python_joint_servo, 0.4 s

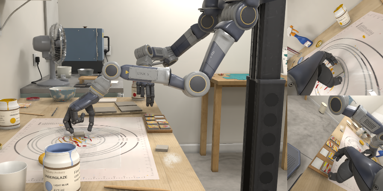R joints 33 54 -88 93 75 -63 -37, 399 20 936, 0 0 -100, -3 100 0, 46, tips 15 16 124, 24 77 125, 7 77 125, -10 40 66, -21 39 60. L joints 16 39 -19 58 4 -59 13, 660 267 888, 0 0 -100, -98 -20 0, 47, tips 15 -16 124, 24 -78 126, 6 -78 126, -10 -40 66, -21 -39 59. Torso joints 671. Base. Camera 486 1407 1206, -5 -98 -17, -100 4 0
right.servo_j([0.569, 0.940, -1.532, 1.626, 1.317, -1.100, -0.654])
right.gripper.move(0.046)
right.move_thumb(0.015, 0.016, 0.124)
right.move_index(0.024, 0.077, 0.125)
right.move_middle(0.007, 0.077, 0.125)
right.move_ring(-0.010, 0.040, 0.066)
right.move_little(-0.021, 0.039, 0.060)
left.servo_j([0.275, 0.685, -0.323, 1.016, 0.067, -1.038, 0.228])
left.gripper.move(0.047)
left.move_thumb(0.015, -0.016, 0.124)
left.move_index(0.024, -0.078, 0.126)
left.move_middle(0.006, -0.078, 0.126)
left.move_ring(-0.010, -0.040, 0.066)
left.move_little(-0.021, -0.039, 0.059)
torso.move(0.671)
base.move(0.000, 0.000, 0.000)

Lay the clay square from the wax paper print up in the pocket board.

right.servo_j([0.569, 0.939, -1.532, 1.625, 1.317, -1.099, -0.654])
right.gripper.move(0.045)
right.move_index(0.024, 0.076, 0.125)
right.move_little(-0.021, 0.039, 0.059)
left.servo_j([0.270, 0.690, -0.322, 0.966, 0.067, -0.992, 0.229])
left.move_thumb(0.014, -0.016, 0.124)
left.move_middle(0.007, -0.078, 0.126)
